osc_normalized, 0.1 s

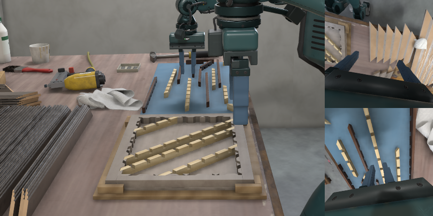R 430 -491 97, 0 -1 -100, 100 -2 0, 23. L 328 420 266, 0 -1 -100, 1 100 -1, 110. Base. Camera 380 1216 516, 8 -95 -30, -100 -7 -4

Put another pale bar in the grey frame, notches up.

[0.001, -0.001, -0.027, 0.000, 0.000, 0.000, 0.58, 0.000, 0.000, 0.000, 0.000, 0.000, 0.000, -1.00, 0.000, 0.000, 0.000]
